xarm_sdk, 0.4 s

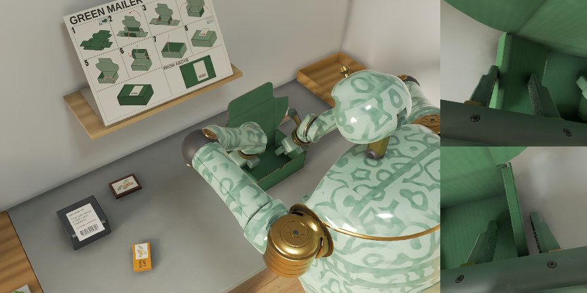R 540 -220 788, 53 -1 -85, -1 -100 1, 46. L 541 -34 832, 34 -17 -92, -7 -99 16, 44. Base. Camera -270 685 1982, 56 -43 -70, -62 -78 -2
right.set_servo_cartesian([540.1, -220.4, 787.8, 179.5, -32.3, -0.2])
right.set_gripper_position(357)
left.set_servo_cartesian([541.2, -34.1, 831.7, 170.4, -20.5, -0.8])
left.set_gripper_position(341)
base.move(0.0, 0.0, 0.0)

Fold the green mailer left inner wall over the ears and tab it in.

right.set_servo_cartesian([540.5, -220.8, 787.9, 179.5, -32.3, -0.1])
left.set_servo_cartesian([545.2, -30.1, 813.5, 179.4, -29.4, -1.0])
left.set_gripper_position(263)
